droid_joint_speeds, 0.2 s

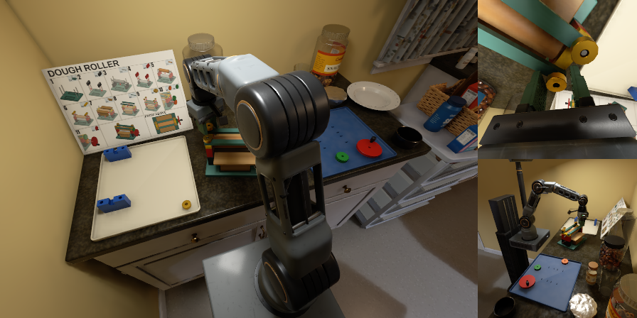R joints -9 20 91 0 68 164, 523 74 145, 0 0 -100, -43 90 0, 37. Torso joints 520. Base. Camera 12 143 601, 59 -20 -78, -32 -95 0

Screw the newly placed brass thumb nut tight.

[0.00, 0.01, -0.01, 0.00, 0.00, 0.00, 0.61, 0.000, 0.000, 0.000, 0.00]
